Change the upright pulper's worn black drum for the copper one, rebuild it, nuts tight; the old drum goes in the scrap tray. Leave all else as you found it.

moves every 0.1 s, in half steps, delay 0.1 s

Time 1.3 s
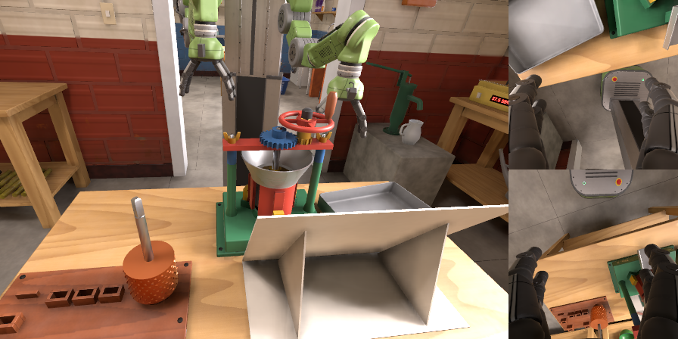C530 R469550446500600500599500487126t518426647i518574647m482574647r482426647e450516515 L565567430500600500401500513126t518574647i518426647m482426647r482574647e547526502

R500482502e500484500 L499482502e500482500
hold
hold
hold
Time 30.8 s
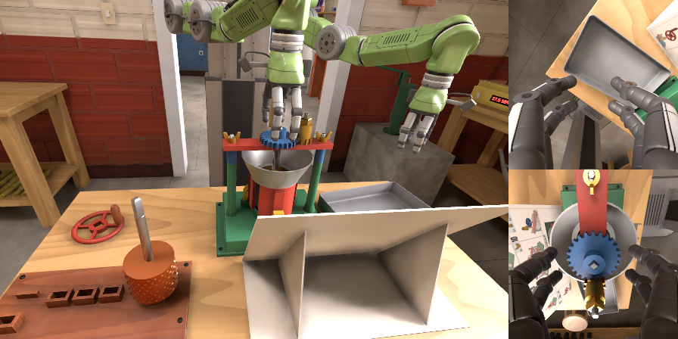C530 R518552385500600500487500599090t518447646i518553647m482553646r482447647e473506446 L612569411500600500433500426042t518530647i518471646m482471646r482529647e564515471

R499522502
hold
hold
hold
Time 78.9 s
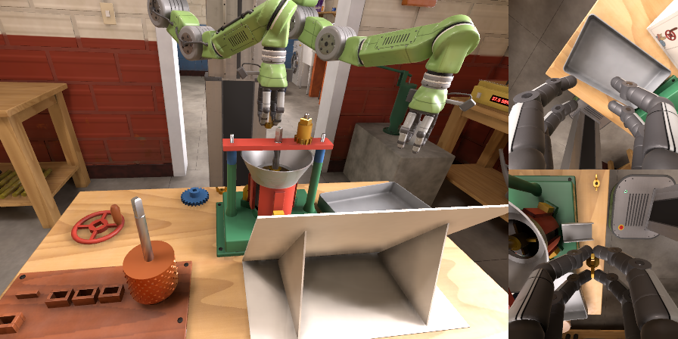C530 R512563423500600499483501599000t519492646i518507646m482507646r482491646e459520473 L612569411500600500433500426042t518530647i518471646m482471646r482529647e564515471

R426572493500502500500t499508496i500487494m500486493r500514493e458530530
R443584493500504500500e467528526
R460592495r500514494 Le500492500
R477598497498502500500t500510496i500486493m500485493r500516493
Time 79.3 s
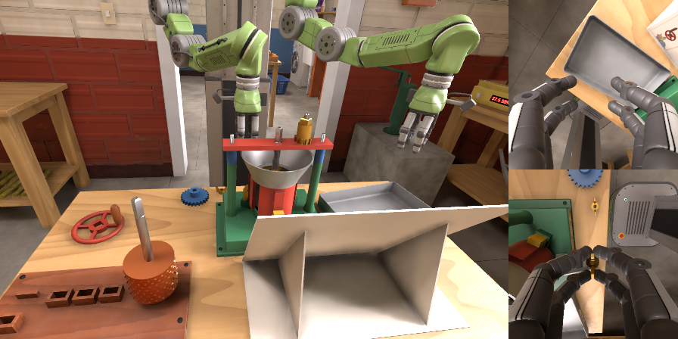C530 R498580421500600501485499599000t518492646i518508646m482507646r482491646e450527479 L612569411500600500433500426042t518530647i518471646m482471646r482529647e565516471

R489600498498502500500t500511495i500484492m500483492r500518492
R496602499t500512494i500483491m500482490r500520490
R498596499t500513494i500482491m500481490
R498586500
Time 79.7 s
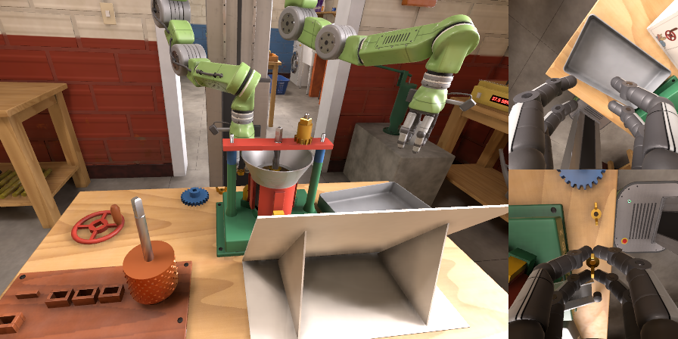C530 R496602421500600501486499599000t518492646i518507646m482507646r482491646e448534481 L612569411500600500433500426042t518530647i518471646m482471646r482529647e564514471

R498572500
R500554502
R500534502
R499518502
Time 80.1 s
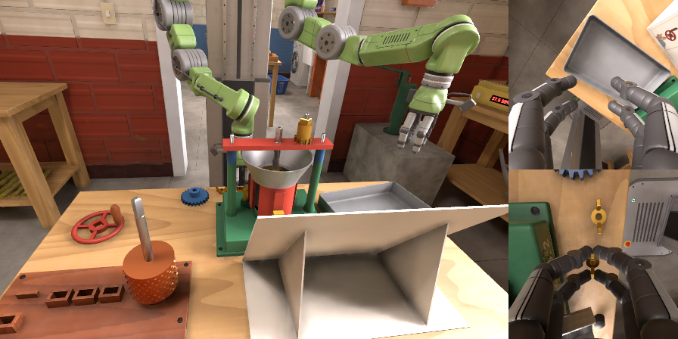C530 R496617421500600501486499599000t518492646i518507646m482506646r482491646e449537479 L612569411500600500433500426042t518530647i518471646m482471646r482529647e564514471

R498504500
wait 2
Rt500510495i500486493m500485493r500515493
Rt500503499i500495498m500495498r500505498
Rt500499500i500501500m500501500r500499500
Rt500499500i500501500m500501500r500499500
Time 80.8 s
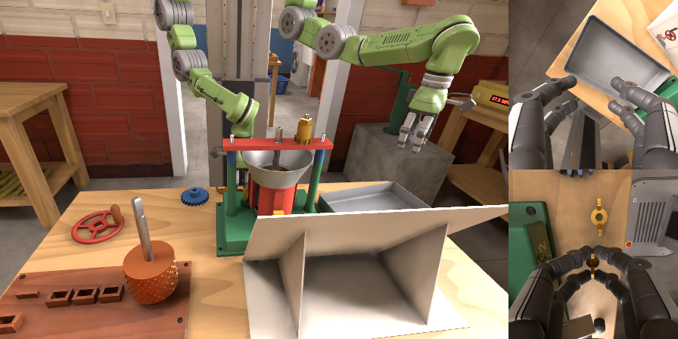C530 R496618421500600500486500599001t519491646i518508646m482507647r482490647e449538479 L612569411500600500433500426042t518530647i518471646m482471646r482529647e564514471

Rt500498500i500501500m500501500r500499500
Rt500498500i500502500m500502500r500498500
Rt500494500i500506500m500507500r500495500
Rt500489500i500511500m500512500r500490500
Rt500485500i500515500m500516500r500485500
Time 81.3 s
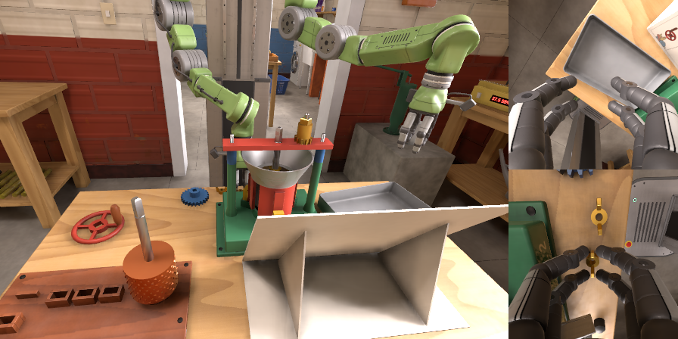C530 R496618421500600500486500599011t519486647i518513647m482512647r482486647e449538479 L612569411500600500433500426042t518530647i518471646m482471646r482529647e564514471

Rt500483500i500518500m500518500r500483500
Rt500486500i500517500m500517500r500484500
Rt500491500i500511500
Rr500492500
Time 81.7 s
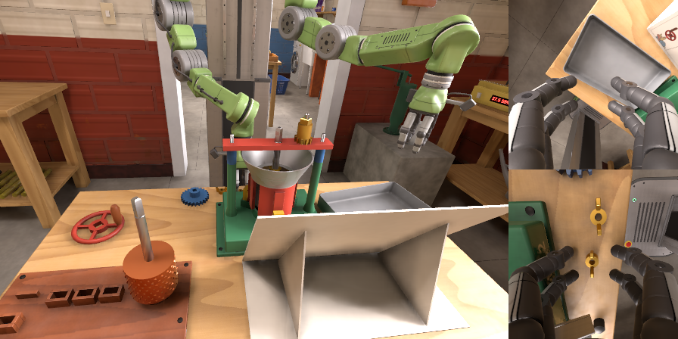C530 R496618421500600500486500599050t519466647i518533647m482532647r482470647e449538479 L612569411500600500433500426042t518530647i518471646m482471646r482529647e564514471

Rr500492499
R499494496r500492499
R499476496r500491499
R499452496r500491500
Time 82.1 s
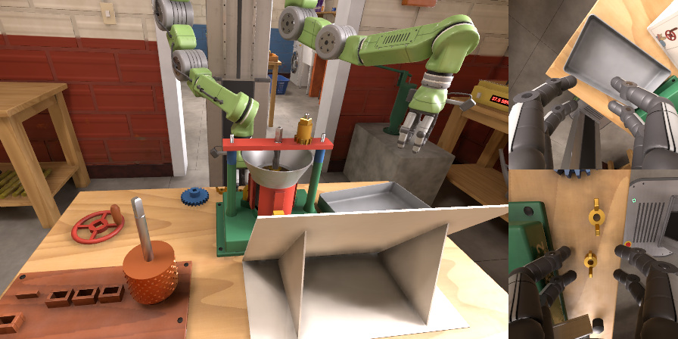C530 R496618421500600500486500599055t519464647i518535647m482536647r482468646e449538480 L612569411500600500433500426042t518530647i518471646m482471646r482529647e564514471

R500428498r500491500
R500410500r500494500
R503398503r500502500
R507394504r500504501
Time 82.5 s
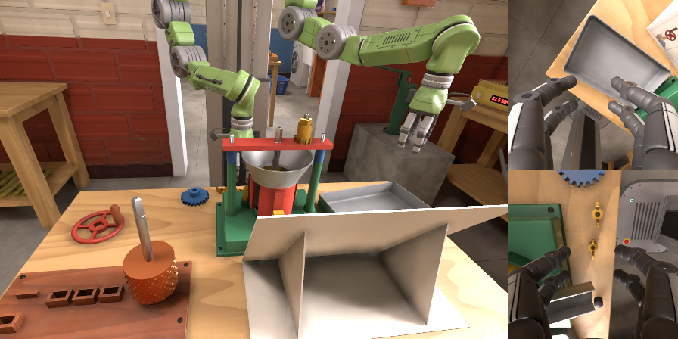C530 R496601421500600500486500599055t519464647i518536647m482536647r482459646e448535481 L612569411500600500433500426042t518530647i518471646m482471646r482529647e564514471

R512394505
R514394507r500503500
R516394507
R518394506
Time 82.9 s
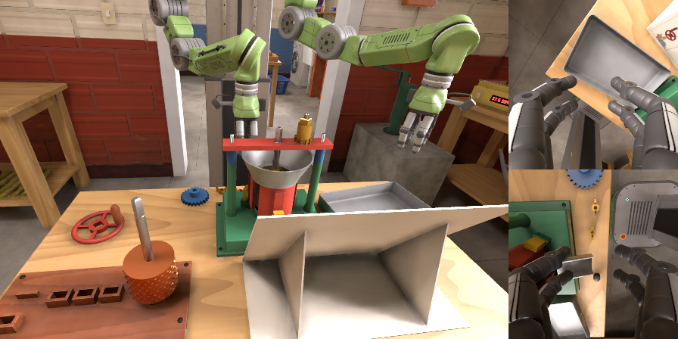C530 R499579422500600499486501599055t519464647i518536647m482536647r482463647e449529480 L612569411500600500433500426042t518530647i518471646m482471646r482529647e564514471

R522396499
R526398490
R531408468
R535424447
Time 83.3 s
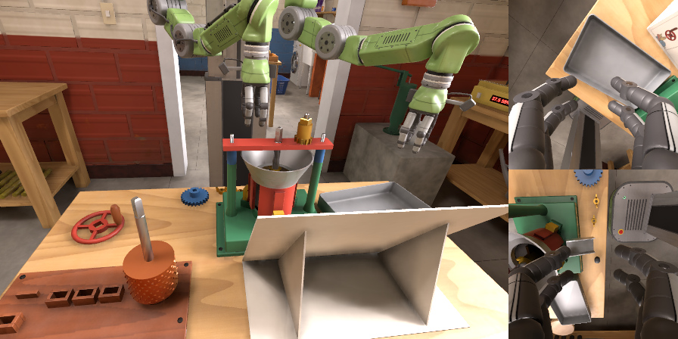C530 R505557420500600500486500599055t519464647i518536647m482536647r482464646e454519476 L612569411500600500433500426042t518530647i518471646m482471646r482529647e564514471

R538446425
R537468413e553458428
R534484410e549464427
R529494415e542474433
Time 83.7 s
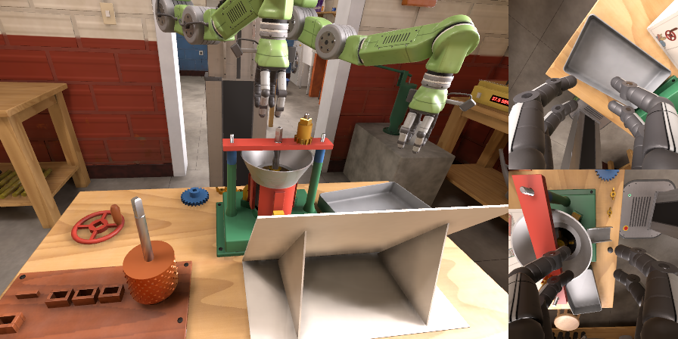C530 R513547403499600501486499599055t519464647i518536647m482536647r482464646e465508462 L612569411500600500433500426042t518530647i518471646m482471646r482529647e564514471

R522502429
R517506443
R513516460
R509526475
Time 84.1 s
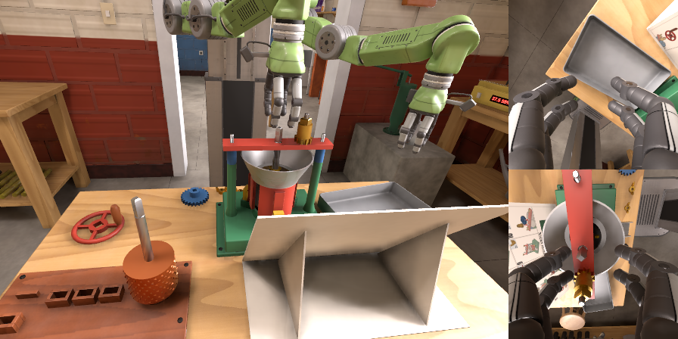C530 R518548388499600501486499599055t519464647i518536647m482536647r482464646e473503449 L612569411500600500433500426042t518530647i518471646m482471646r482529647e564514471

R503540487
R499548494
R498546499
R497538503
